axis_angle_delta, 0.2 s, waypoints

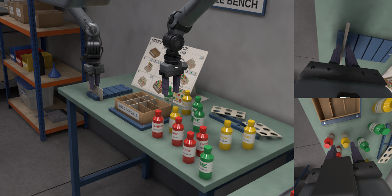R 344 -164 183, 0 1 -100, 100 0 0, 47. L 277 350 61, 0 0 -100, 100 -1 0, 20. Base. Camera -601 -1205 704, 58 73 -37, 79 -61 3

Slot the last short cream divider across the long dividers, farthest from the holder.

right position: 0.0 0.0 0.0
left position: 0.0 0.0 -0.1; gripper: 0.3
base: 0.0 0.0 0.0
